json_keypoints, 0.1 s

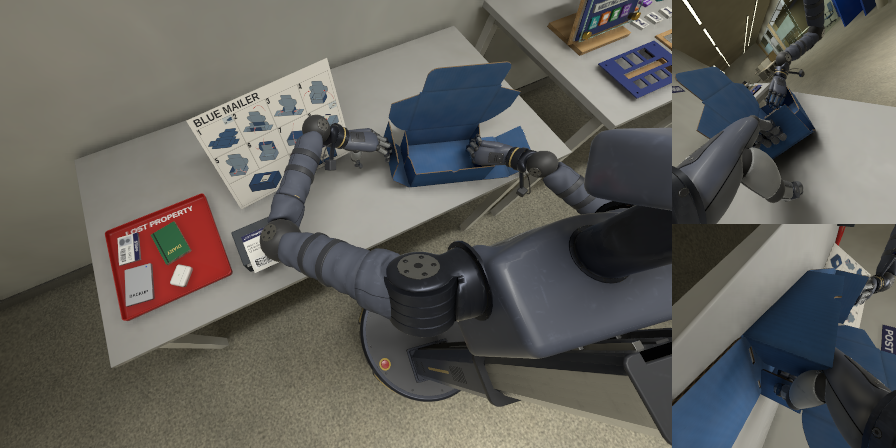R 508 -226 41, 83 -20 -52, 17 98 -11, 0, tips 16 39 124, 22 52 126, 4 50 125, -12 48 121, -28 48 109. L 509 134 94, -4 -32 -95, 13 94 -32, 69, tips 15 -6 124, 21 -90 125, 4 -92 125, -12 -94 122, -28 -94 107. Base. Camera 21 371 880, 37 -9 -92, -25 -97 -1
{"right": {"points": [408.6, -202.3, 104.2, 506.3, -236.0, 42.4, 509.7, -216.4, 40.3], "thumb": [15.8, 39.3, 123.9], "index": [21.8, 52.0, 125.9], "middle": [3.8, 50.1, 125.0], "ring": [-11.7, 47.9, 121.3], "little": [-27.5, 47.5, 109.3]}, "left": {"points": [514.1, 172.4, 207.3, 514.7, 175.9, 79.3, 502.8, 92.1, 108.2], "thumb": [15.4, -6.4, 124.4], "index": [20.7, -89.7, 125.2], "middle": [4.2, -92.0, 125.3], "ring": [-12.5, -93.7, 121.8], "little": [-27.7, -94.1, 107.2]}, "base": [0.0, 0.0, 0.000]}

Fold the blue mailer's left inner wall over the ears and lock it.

{"right": {"points": [408.7, -202.9, 96.6, 507.1, -237.2, 36.1, 510.5, -217.6, 33.9], "thumb": [14.1, 67.3, 109.9], "index": [18.9, 32.3, 116.9], "middle": [4.4, 44.8, 122.2], "ring": [-11.3, 44.9, 119.8], "little": [-27.5, 47.4, 109.2]}, "left": {"points": [509.8, 137.8, 215.2, 507.3, 120.8, 91.8, 498.8, 60.2, 118.4], "thumb": [15.4, -19.4, 124.4], "index": [20.7, -76.7, 125.2], "middle": [4.1, -80.0, 125.3], "ring": [-12.5, -82.7, 121.8], "little": [-27.7, -82.1, 109.2]}}
